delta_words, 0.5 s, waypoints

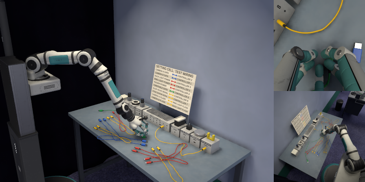R 50 891 1596, 59 79 17, -76 61 -21, 20, tips 0 -18 147, 18 -6 146, 11 14 146, -11 15 147, -18 -6 146. Base. Camera 1748, 0 34 94, 100 0 0

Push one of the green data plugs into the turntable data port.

R right 5 down 2 away 12 tipaway 0 open 1t500500500i500500500m501502501r500500500l500500500
